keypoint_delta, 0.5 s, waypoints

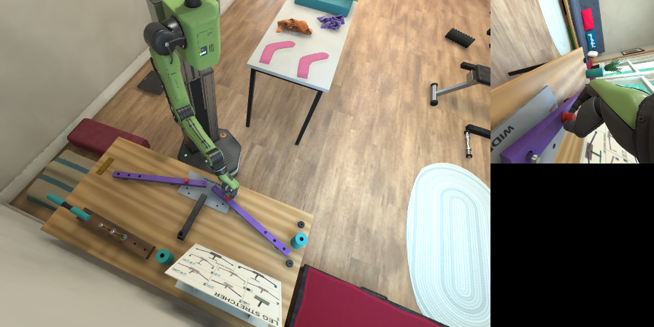R -26 1085 401, -20 78 -59, 96 3 -28, 7, tips 17 32 124, 16 61 125, 7 45 63, -10 43 56. Base. Camera 1139, 5 88 48, 100 -5 0

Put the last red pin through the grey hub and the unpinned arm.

R500501499494500503506501499t500495500i500505500m500500500r500500500 B500500500
